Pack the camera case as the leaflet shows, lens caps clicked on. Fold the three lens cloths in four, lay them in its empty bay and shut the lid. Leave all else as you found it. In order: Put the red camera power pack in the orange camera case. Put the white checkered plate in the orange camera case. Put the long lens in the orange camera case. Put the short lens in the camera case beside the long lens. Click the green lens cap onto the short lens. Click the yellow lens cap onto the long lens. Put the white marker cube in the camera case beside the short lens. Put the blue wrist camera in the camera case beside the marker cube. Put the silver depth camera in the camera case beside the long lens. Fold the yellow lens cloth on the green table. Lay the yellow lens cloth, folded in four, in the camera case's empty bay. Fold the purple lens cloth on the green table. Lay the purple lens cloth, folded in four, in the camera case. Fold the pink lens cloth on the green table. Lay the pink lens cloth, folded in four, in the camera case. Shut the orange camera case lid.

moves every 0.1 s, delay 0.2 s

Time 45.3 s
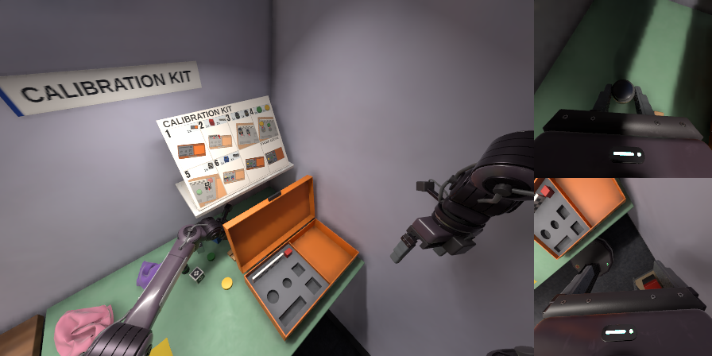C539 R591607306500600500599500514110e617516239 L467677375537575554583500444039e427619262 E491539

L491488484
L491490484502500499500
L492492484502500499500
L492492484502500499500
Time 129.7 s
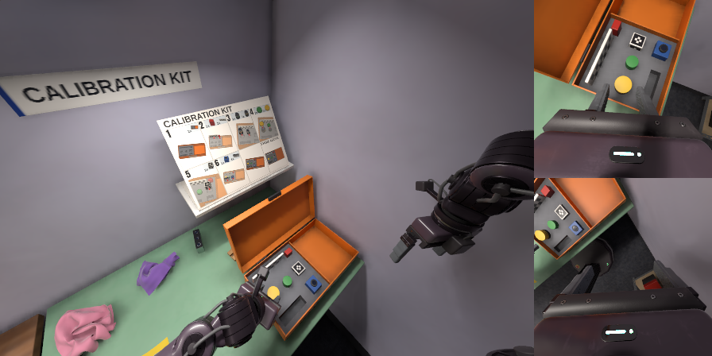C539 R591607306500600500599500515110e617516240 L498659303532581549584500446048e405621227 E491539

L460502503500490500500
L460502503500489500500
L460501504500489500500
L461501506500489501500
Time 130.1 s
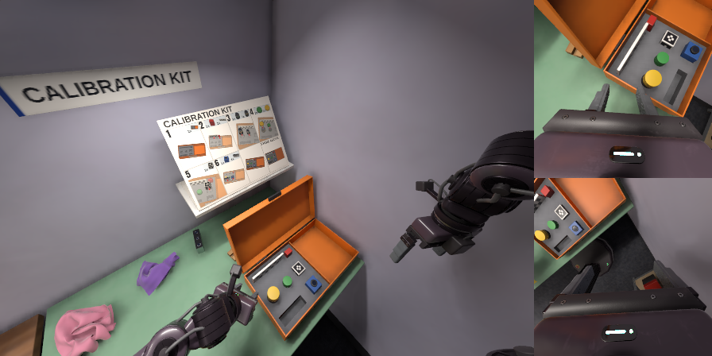C539 R591607306500600500599500515110e617516239 L481660305524581553592499460048e396615220 E491539

L465503513500488501500
L468504520500486500500
L471504523499486500500
L471504524499486500500
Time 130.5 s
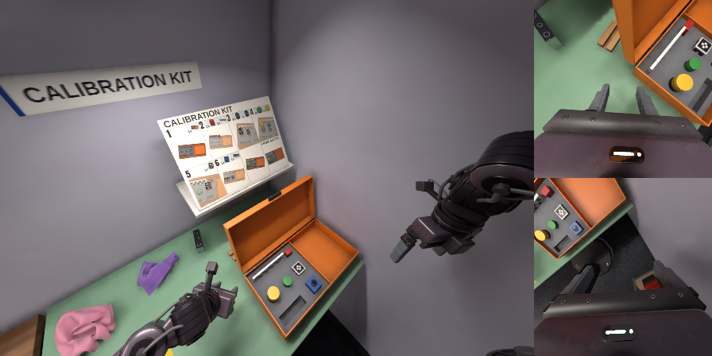C539 R591607306500600500599500515110e617516240 L465661308514581556597500476048e392611215 E491539

L471504524500486500500e508508508
L471504523500486500500
L470504523500485500500
L470504523499485500500
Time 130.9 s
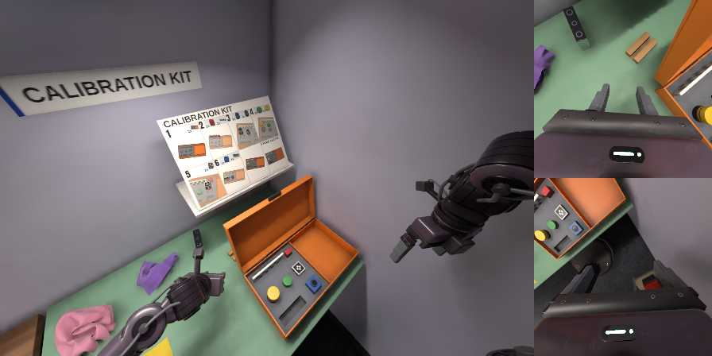C539 R591607306500600500599500514110e617516239 L452663319502582557600499498048e396615216 E491539

L471504523499486501500
L472504523500486501500
L477504526500488500500
L482503529500491500500
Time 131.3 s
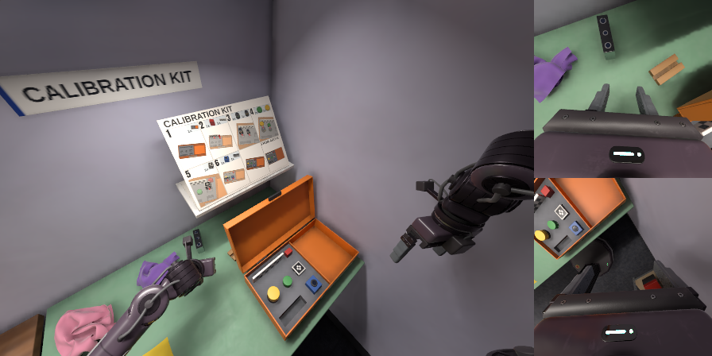C539 R591607306500600500599500514110e617516239 L439665330489583555598500520048e401619221 E491539

L484503530501493500500
L485504530501493500500
L485504529500492500500
L486504528500493500500
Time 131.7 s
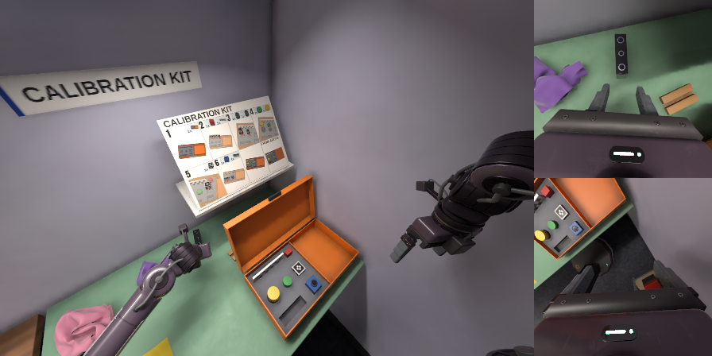C539 R591607306500600500599500514110e617516239 L431667343481583553594500535048e405621230 E491539

L489507520500496500500
L493510511
L496512507
L496513507
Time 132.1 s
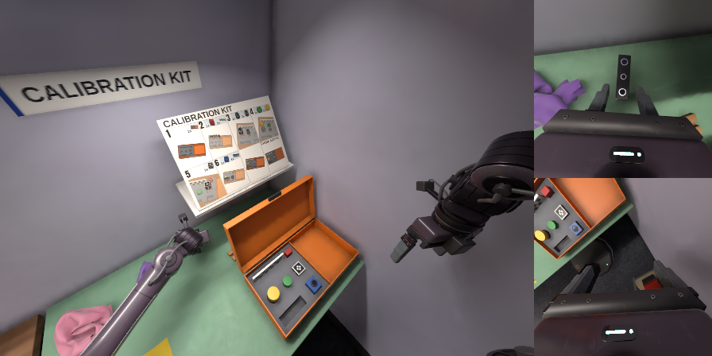C539 R591607306500600500599500514110e617516239 L425669354476583550590500543048e409621241 E491539

L495513507
L495512507
L497507504
hold
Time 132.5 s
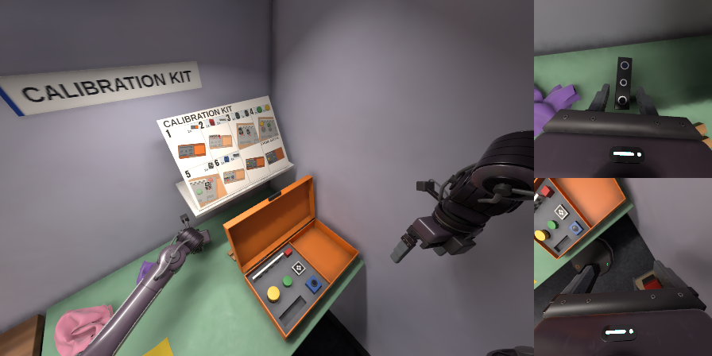C539 R591607306500600500599500514110e617516239 L423675358476583551590500543048e410621244 E491539

hold
L499499498
hold
hold
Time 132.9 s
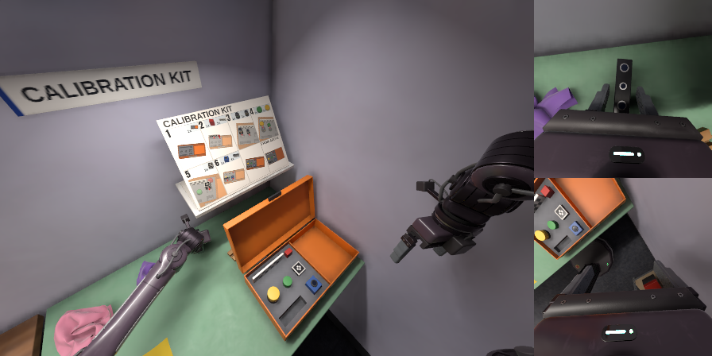C539 R591607306500600500599500514110e617516239 L423677359476583551590500543048e410621245 E491539

L499500499500500500460
L499499499500500500460
L500499499501500500460
L500499499501500500460e497498503
L499500499500500500472
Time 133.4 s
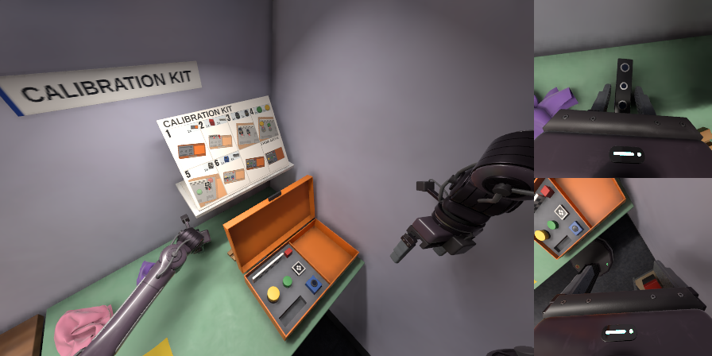C539 R591607306500600500599500514110e617516239 L423677359476583551590500543035e410621245 E491539

hold
hold
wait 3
L502488493
L505476485
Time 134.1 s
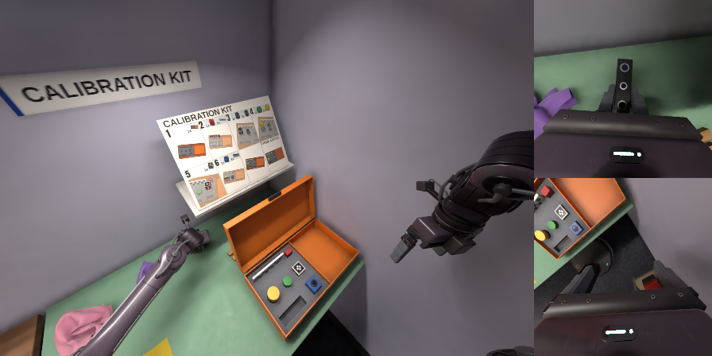C539 R591607306500600500599500514110e617516239 L423677359476582551590500543027e409620245 E491539

L510475472501503500500
L514482460501507500500
L516485455501508501500
L516486456501508501500
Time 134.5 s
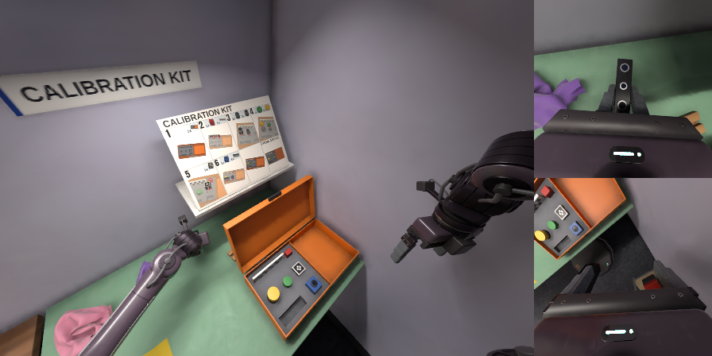C539 R591607306500600500599500514110e617516238 L426669350478582552592500540027e407621239 E491539

L519490463501510500500
L522493471500513500500e490493479
L524494474500514500500
L524494473500514500500
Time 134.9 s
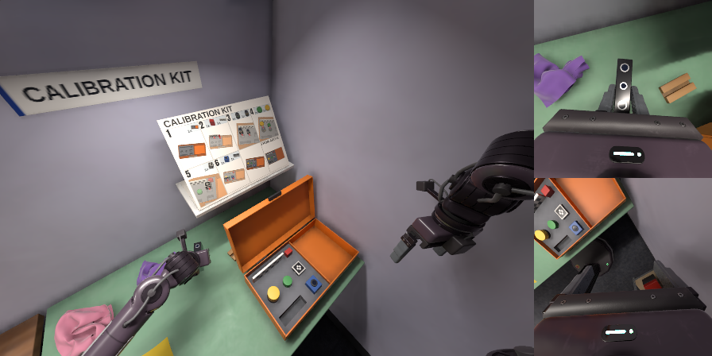C539 R591607306500600500599500515110e617516239 L434664334485582556596500526027e401619224 E491539

L524494473501514500500
L524494473501515499500
L523495472500515499500
L523495472500514500500
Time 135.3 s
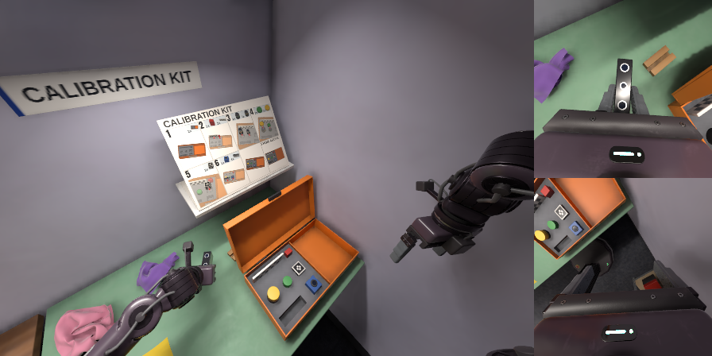C539 R591607306500600500599500514110e617516239 L445662322497581558600500505027e396615216 E491539

L524495473500514500500
L524494473500514500500
L524494472501514500500
L524494473501514500500
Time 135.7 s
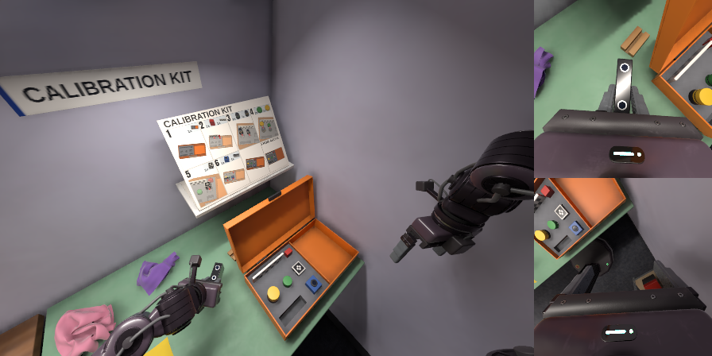C539 R591607306500600500599500514110e617516239 L456660310510581557599500483027e392610211 E491539

L531495478500513499500
L538496483500513500500
L541496485500513500500
L541496485500513500500e513514512
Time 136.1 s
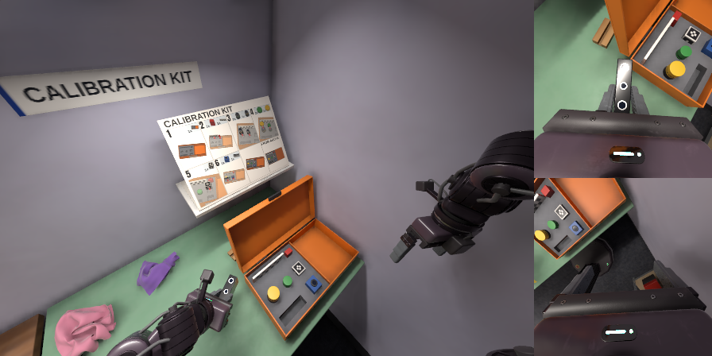C539 R591607306500600500599500514110e617516240 L468658300522581554593500463027e389607210 E491539

L541496485500513500500e514515513
L541496484500513500500e517516513
L541496484499513499500e519516512
L541496486499513499500e523517512
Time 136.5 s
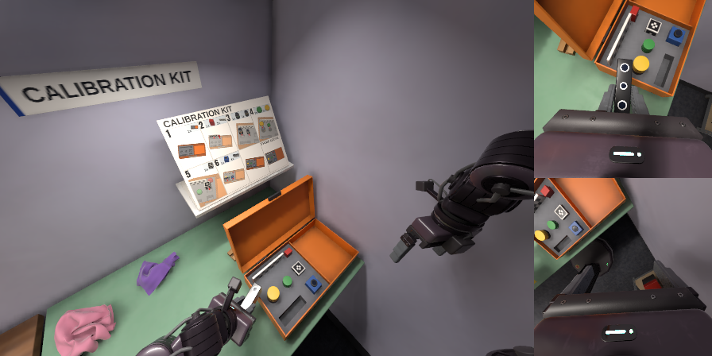C539 R591607306500600500599500514110e617516240 L486656294532581549584500445027e395613214 E491539

L542500496500512500500e535522511
L543504506500511501500e545525512
L544505511499511501500e550523514
L540507512499510500500
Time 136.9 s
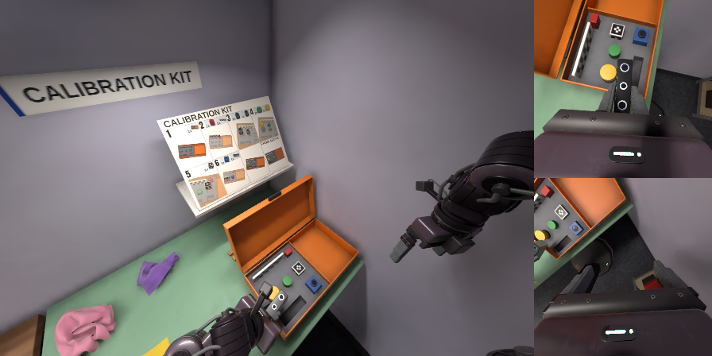C539 R591607306500600500599500515110e617516240 L505656291540582541572500431027e405621220 E491539

L524518507
L507526501
L498519498
L496507498500500500500
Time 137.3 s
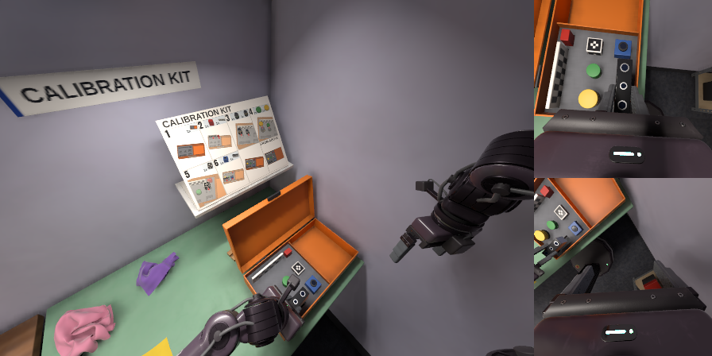C539 R590608306500600500599500514110e616516239 L519662295543583536564500423027e421628227 E491539

hold
hold
L499503498501500500500
L499507498501501500500
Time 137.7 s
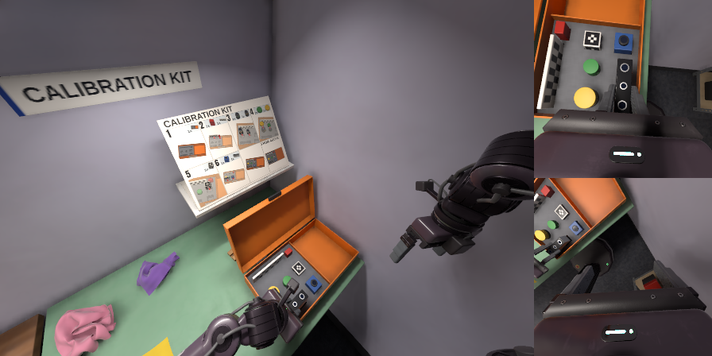C539 R591607306500600500599500515110e617516239 L519666295543583535564499423027e419627229 E491539

L498505498
hold
hold
hold
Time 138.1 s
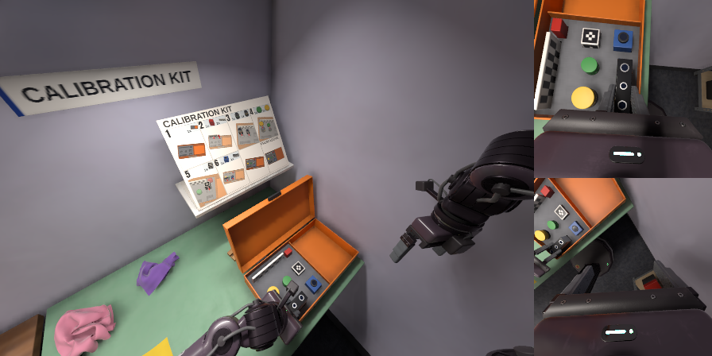C539 R591607306500600500599500514110e617516239 L519668295544583536563500422027e417627229 E491539

hold
L499501499
L499502499500499499500
L499503499
L499504499
